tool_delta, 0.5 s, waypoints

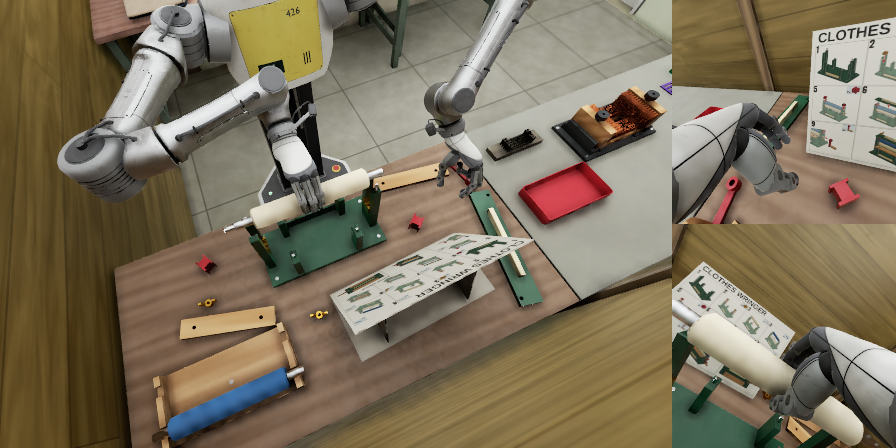R -83 622 372, 14 91 -38, 36 -40 -84, 39, tips 14 20 134, 24 74 135, 7 75 135, -11 76 131. L 283 734 467, -18 92 -34, -88 0 47, 46, tips 13 -20 134, 26 -81 135, 7 -82 135, -11 -44 71. Base. Camera 1687, -4 90 44, 100 5 0

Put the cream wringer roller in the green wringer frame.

R503469567500500499485t502544484i499477492m499487495r500494498 L500500500t500500500i500500500m500500500r500500500
